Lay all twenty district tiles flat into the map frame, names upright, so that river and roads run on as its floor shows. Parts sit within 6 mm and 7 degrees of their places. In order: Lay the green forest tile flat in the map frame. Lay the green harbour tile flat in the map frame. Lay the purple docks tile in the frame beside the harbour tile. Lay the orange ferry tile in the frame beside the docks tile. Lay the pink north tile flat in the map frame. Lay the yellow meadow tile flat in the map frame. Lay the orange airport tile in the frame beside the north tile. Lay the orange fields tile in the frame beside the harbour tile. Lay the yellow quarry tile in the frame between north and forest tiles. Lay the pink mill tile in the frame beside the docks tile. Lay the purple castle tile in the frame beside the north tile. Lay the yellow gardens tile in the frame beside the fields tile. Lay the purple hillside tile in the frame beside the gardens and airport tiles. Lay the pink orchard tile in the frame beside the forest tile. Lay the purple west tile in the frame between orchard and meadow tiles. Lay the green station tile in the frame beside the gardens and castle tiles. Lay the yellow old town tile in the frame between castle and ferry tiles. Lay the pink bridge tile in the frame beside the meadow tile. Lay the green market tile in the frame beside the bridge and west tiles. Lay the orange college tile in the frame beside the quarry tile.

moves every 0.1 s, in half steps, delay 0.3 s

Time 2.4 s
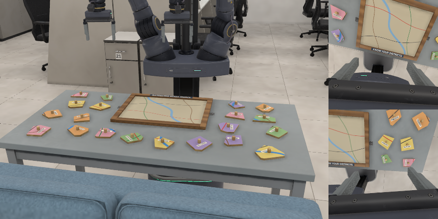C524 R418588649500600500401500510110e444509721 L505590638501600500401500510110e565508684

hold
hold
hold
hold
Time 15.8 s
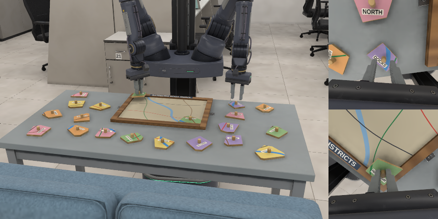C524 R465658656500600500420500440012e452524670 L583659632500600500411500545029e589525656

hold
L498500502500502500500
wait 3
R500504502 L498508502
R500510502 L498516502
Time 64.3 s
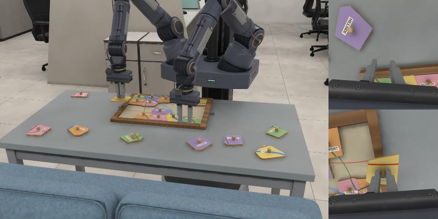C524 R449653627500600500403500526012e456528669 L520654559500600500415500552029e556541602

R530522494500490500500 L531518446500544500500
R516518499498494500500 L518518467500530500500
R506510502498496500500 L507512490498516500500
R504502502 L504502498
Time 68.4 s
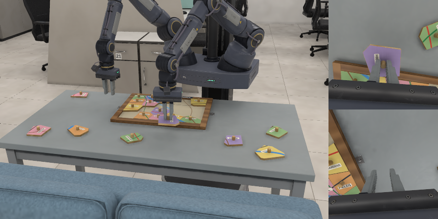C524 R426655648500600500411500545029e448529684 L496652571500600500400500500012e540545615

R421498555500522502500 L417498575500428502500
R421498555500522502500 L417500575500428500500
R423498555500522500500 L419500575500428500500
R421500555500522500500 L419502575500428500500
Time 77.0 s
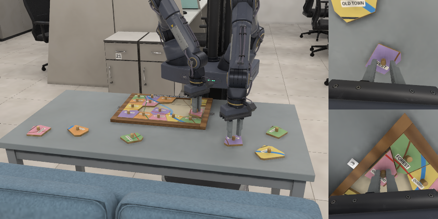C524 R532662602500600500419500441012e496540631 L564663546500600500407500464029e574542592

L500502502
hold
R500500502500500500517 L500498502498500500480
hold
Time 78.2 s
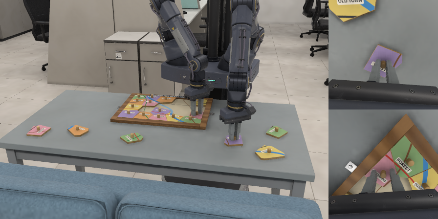C524 R533663601500600500419500441029e496542630 L564665546500600500407500465012e574543591

R434466470500492500500 L486444559500502500505
R411478458500492500500 L477458586500504500500
R401488450500490500500 L473476604500504500500
R394494447500490500500 L469490614500506500500
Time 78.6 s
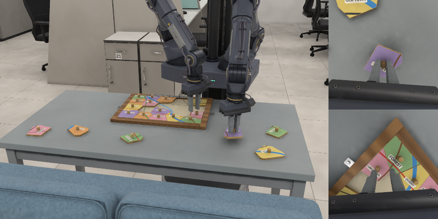C524 R526656597500600500422500438029e489538634 L563655552500600500406500466012e575534598

R394498445500488500500 L465496614
R398500440500488500500 L461498613500506500500
R404500438498488500500 L457498609
R404498434498490500500 L453498609502506500500
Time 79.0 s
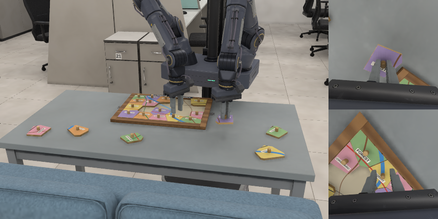C524 R504654586500600500426500432029e475543636 L556652573500600500405499469012e571525609

R407498432498490500500 L453500607502506500500
R409498426500488500500 L451500607500506500500
R413500423500488500500 L449504605500504500500
R423506431498490502500 L452512593500504500500
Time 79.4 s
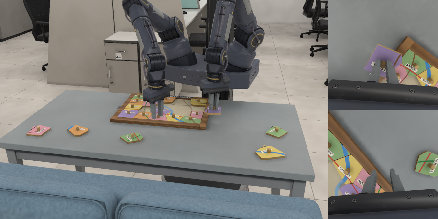C524 R484654573500600500432500427029e467551635 L547652595500600500404500473012e563521620

R436512440498492502500 L459520579
R455516455498494502500 L471524556502504500500
R474518474498496500500 L484524531
R489514487 L493516514
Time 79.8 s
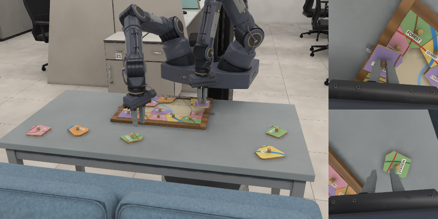C524 R468656558500600500437500422029e465565630 L537655615500600499403500476012e553521633

L500506504
hold
hold
hold
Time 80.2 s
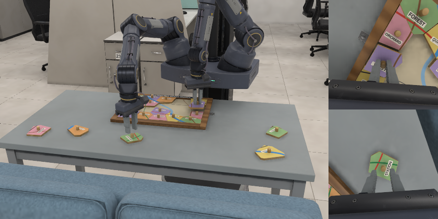C524 R464659555500600500439500421029e466571628 L535658619500600500403500477012e549524633

hold
R504498500
L502500500
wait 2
L502498502
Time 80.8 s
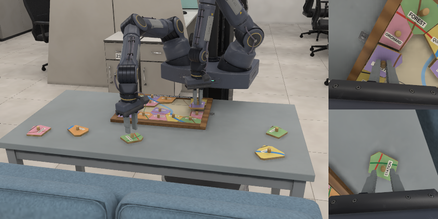C524 R464659554500600500439500421029e466571628 L535658619500600500403500477012e549524633

hold
R502502502 L502500500
R502510502 L500506500
R502520502 L500512500
R502524502 L500518502
R502522502 L502518502
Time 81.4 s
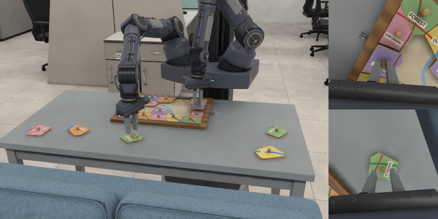C524 R464660554500600500439500421029e466571627 L535659618500600500403500477012e549525632

R500516502 L504514502
R500508502500500500479 L504508502500500502517
hold
R502500502
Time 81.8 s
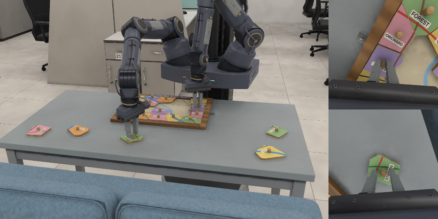C524 R464664554500600500439500421029e467574627 L535663618500600500403500477012e546527630

hold
hold
hold
R502492502500502502500 L502488500
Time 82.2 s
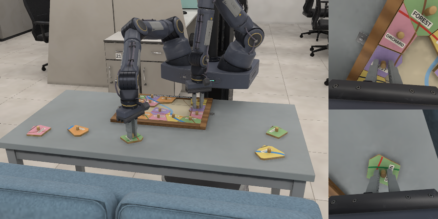C524 R464665554500600500439500421012e467575627 L535663619500600500403500477029e547528629

R502480502500510502500 L504470496
R503464508500520500500e493480508 L515460481
R505456518500532500500 L529462456
R506454532500544500500 L542472431
R509460548500556500500 L551482415498498500500
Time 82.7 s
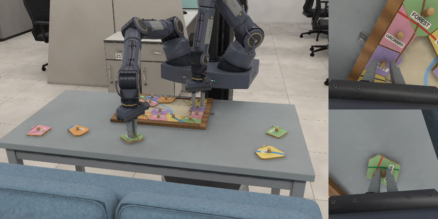C524 R464663555500600500435500424012e466572627 L536659618499600500403500477029e551524631

R510468561500564500500 L556492406
R512478569500566500500 L558496404
R515488571502568500500 L558498404
R514494569502566498500 L558500406500498498500
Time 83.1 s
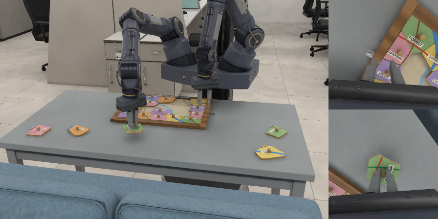C524 R466654562500600500414499449012e463559634 L544655603499600500403499476029e561522622

R512498569500566500500 L556500406
R513498571500566500500 L556500406
R513498573500566500500 L556498406
R512498569500566500500 L556498406498498500500
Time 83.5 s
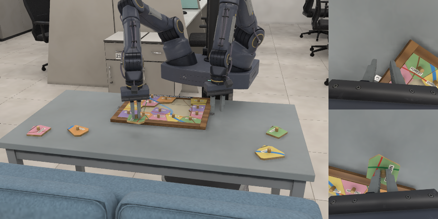C524 R468652576500600500400500494012e463546640 L556654583500600500403500475029e571524610

R513498571500566500500e512462525 L556498406
R512498569500564500500 L556500408500498500500
R512498569500564500500 L556500406
R513498571502566500500 L556500404
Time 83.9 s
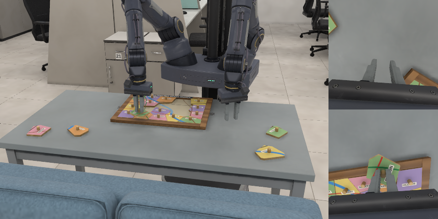C524 R471652592500600500411500546012e466537646 L569654561500600500403500474029e580529601

R513502573502568500500 L556500404
R513506571500566500500 L556498406498498500500
R512512565500564500500 L554502410
R510518558500556500500 L549508421
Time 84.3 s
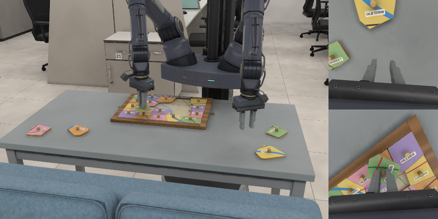C524 R473652604500600500436500577012e471529651 L579655544500600501403500474029e587537592

R507522542500544500500 L536516440
R504522526500532500500 L525520458
R501516512500520500500 L513516479
R500508506
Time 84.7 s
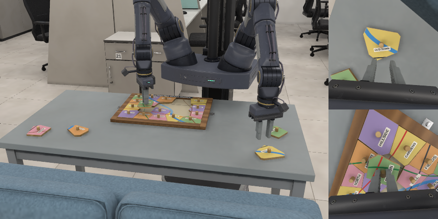C524 R476656617500600500474500597012e476526651 L589656526500600500404500473029e592547585

hold
hold
hold
hold
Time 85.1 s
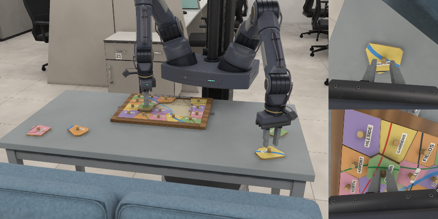C524 R476658619500600500486500599012e477527649 L592659521500600500404500473029e593551583

hold
L498498502
R498500502
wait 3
R502502502 L500506504
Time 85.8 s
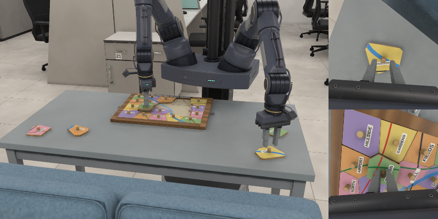C524 R476659619500600500486500599012e477527649 L592659522500600500404500473029e593551583

R502508502 L500516504
R502516502 L500524504
R500518502 L500524502
R498516502 L500518502
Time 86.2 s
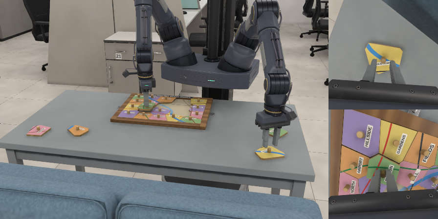C524 R476659619500600500486500599012e477528649 L592660522500600500404500473029e593552583

R498510502 L500512502
R500506502
hold
hold
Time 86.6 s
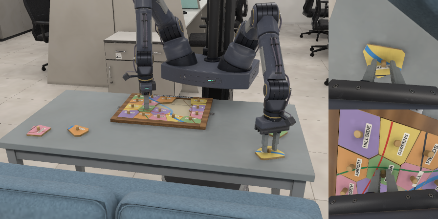C524 R476663619500600500486500599012e477530646 L592665522500600500404500473029e593554581

R500500502500500500517 L500498500500498500480
hold
L500498502500500500500
hold
hold
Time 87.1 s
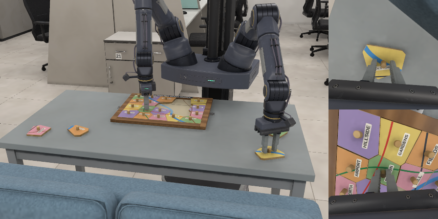C524 R476663619500600500486500599020e477530646 L592665522500600500404500472017e593555581

hold
R500490502 L498488502500502500497
R498474500 L498470504500504500497
R484464499 L491452515500510500497
R460464501 L476444536500514500497
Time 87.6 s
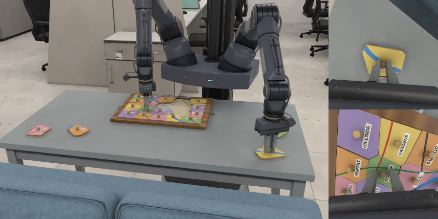C524 R476663619500600500486500599029e477530646 L592665522500600500404500473012e593554581

R434472498500502500500 L458450557500520500505
R416480495 L445464576500526500500
R409488494 L439480586500530500500
R410494496500502500500 L437492588500530500500
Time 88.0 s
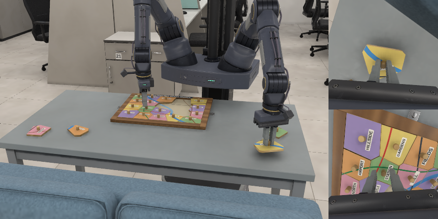C524 R471656619500600500486500599029e472527653 L588656526500600500402500480012e592544587

R408498496e445522520 L436496590500532500500
R407500494e447526517 L436498590502532500500
R409500494e455528513 L437498588502530500500
R409500494500502500500e461530511 L438500590500530500500
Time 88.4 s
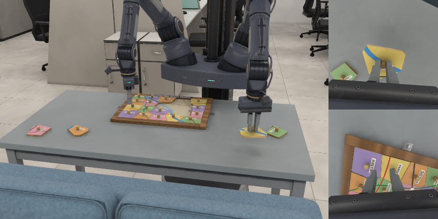C524 R450654617500600500488500599029e462530658 L574652546500600499400500504012e587533595

R408498496e462530508 L436498590500532500500
R408498496498502500500 L436498590500532500500
R409498494 L435498588500530500500
R411498494 L439500586500530502500
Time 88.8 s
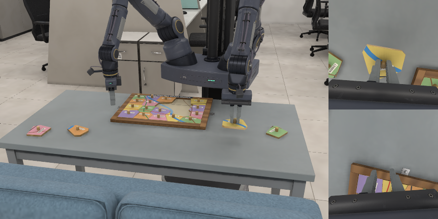C524 R433654616500600500488500599029e453535661 L563652561500600499403500523012e581528602

R409498494500502502500 L438500590502530502500
R409498494 L437498588502530500500
R409498494500502500500 L436498590500530500500
R409500494 L437498588500530500500
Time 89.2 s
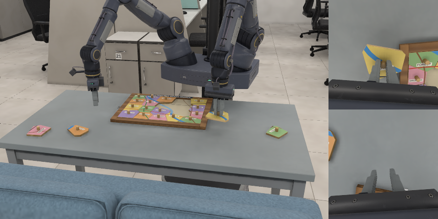C524 R414654615500600500489500599029e446543662 L550652579500600499410500544012e573524609

R415500493 L443500584500530500500
R422500495500502502500 L447502578500528500500
R438498496 L458502561500520500500
R458500497 L471504544502514502500
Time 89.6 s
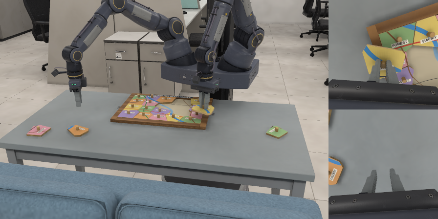C524 R392655613501600500490500600029e440555660 L535652600500600500424500565012e563523618

R476500498 L484504525502508502500
L495502510
hold
hold
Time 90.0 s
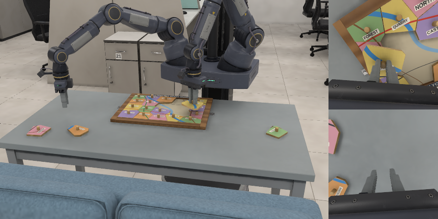C524 R383655613500600500491500600029e437564659 L528653609500600500431500573012e558523622

hold
hold
hold
R504496500 L504498500
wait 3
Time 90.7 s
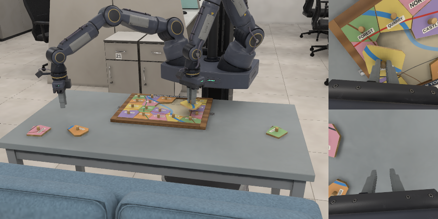C524 R382655613500600500491500600029e437564659 L528653610500600500432500573012e557523623

B500499501
B499493505
B498483514
B496469526
B495457535
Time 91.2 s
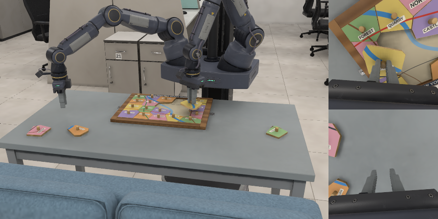C524 R382655612500600500491500600029e436564659 L528653610500600500432500573012e557523623

B495447543
B495439550
L500500500 B494434555
B494434556
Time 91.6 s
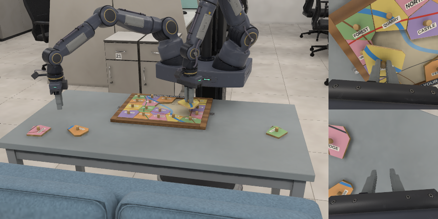C524 R377655606500600500483500599029e426564656 L523653615500600500426499567012e550523631

B494433557
R504496502 B495436554
B495442547
B495451540
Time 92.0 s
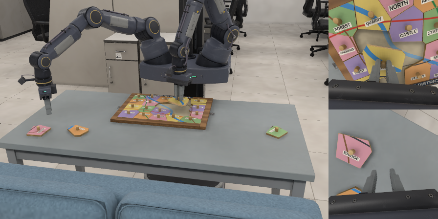C524 R369655591500600500468500595029e409564648 L511653622500600500417500555012e535523643

B495461533
B497474522
B499487511
hold
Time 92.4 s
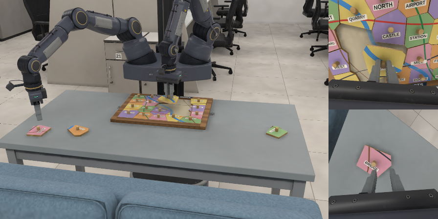C524 R364655578500600500456500590029e397563640 L501653628500600500410500544012e523523651

hold
hold
hold
hold
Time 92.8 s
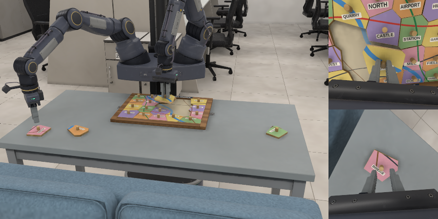C524 R363655575500600500453499588029e396563639 L499653628500600500409500541012e521523652

hold
hold
L504514500
R502500502 L506528498
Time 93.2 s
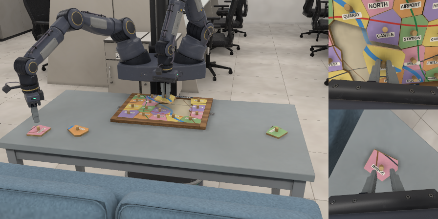C524 R363655575500600500453500588029e395563639 L498653628500600500409500541012e521523652

R504512500 L506532500
R508526495 L504526500
R506534498 L502522502
R504536500 L500520502
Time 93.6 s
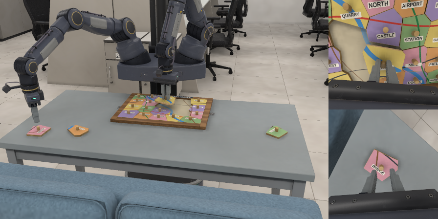C524 R363656575500600500453500588029e395564639 L499658628500600500409500541012e519526649

R502530504 L498516502
R502520502 L496510502
R502510502 L498506502
hold
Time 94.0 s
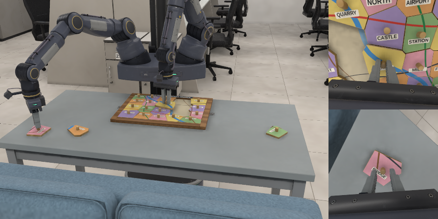C524 R364663574500600500453500588029e395569637 L499662628500600500409500541012e517530646

hold
R502496502500500500480 L500500502500500500517
hold
hold
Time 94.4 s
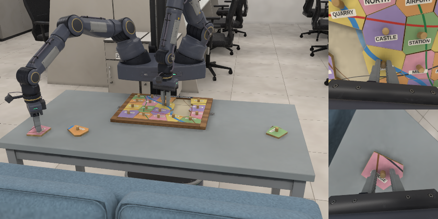C524 R364665574500600500453500588029e395570637 L498663628500600500409500541012e516530646

hold
hold
hold
R502494502498500500496 L502496502
R504478502498496500500 L504482500
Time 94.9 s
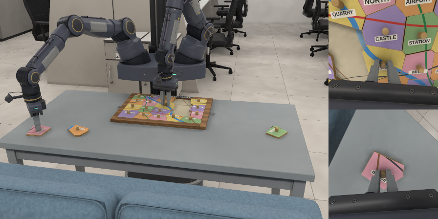C524 R364665574500600500453500588012e395570637 L498663628500600500409500541029e516530646

R508458505500494500500 L508468497500498500500
R529444514500488500500 L523464488498494500500
R554444527500482500500 L543466479500492500500
R579458537500476500500 L560474468500492500500
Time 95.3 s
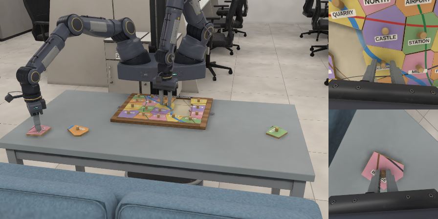C524 R364662574500600499452500588012e396566638 L498661628500600500409500541029e518528648

R595472542502472500500 L572482461500492500500
R603488546502468500500 L578492459500490500500
R605494547500468500500 L577496457500488500500
R605498549500470500500 L575498457500488500500
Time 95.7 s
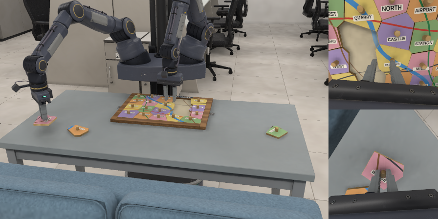C524 R379653580500600500438500579012e400550642 L509655622500600500406500535029e528524647

R605498549500470500500 L575498457500490500500
R603498548502470500500 L576500459500490500500
R603498546502468498500 L575500457498490500500
R603498548500468498500e529474508 L576500459498490500500
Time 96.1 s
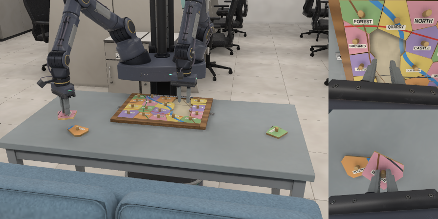C524 R397652589499600499424500565012e407539646 L523654614500600500404500529029e540526644

R601498548500470500500e530476506 L574500459500490500500
R605498547500470500500 L576498459500490498500
R603498546500470500500 L575498457500490498500
R603498548500468500500 L575500457500488500500
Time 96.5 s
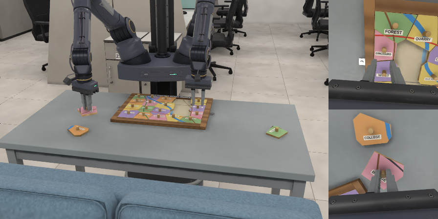C524 R418653598500600500411500546012e413532648 L538654605499600500402499522029e551528642

R603498550500468500500 L575500457500488500500
R605498547500470500500 L576500459498490500500
R603500548502470500500 L576498459498490500500
R601500548502470498500 L574498459500490500500
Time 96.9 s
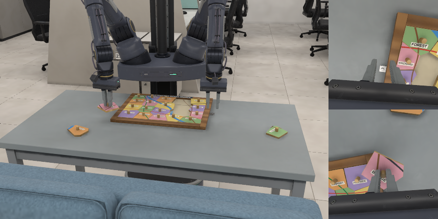C524 R440652607499600499403500526012e423528647 L553655595500600501401499514029e559532639

R601500548500468498500 L573498457500490500500
R603498548500470500500 L573498457500490498500
R603498548500468500500 L575498457498490498500
R603498548500468500500 L573498457498488500500
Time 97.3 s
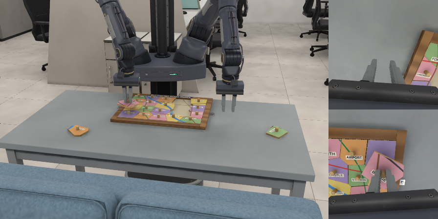C524 R461652616500600500400500505012e436526646 L569654586499600500400499507029e567537637

R601500548500470498500 L574500459500488500500
R601500548500470500500 L572498459500490500500
R599500546500470500500e562512498 L572498459500490500500
R601500546500470500500 L572500459498490500500
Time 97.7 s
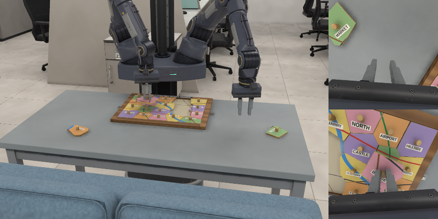C524 R485652627500600500402500479012e451526647 L586655576500600500400500498029e573545634

R601502546500470498500 L572504459500490498500
R591510544502472498500 L566508462500490498500
R574520535502476498500 L554512468500492498500
R550526525500482500500 L539514477498494500500
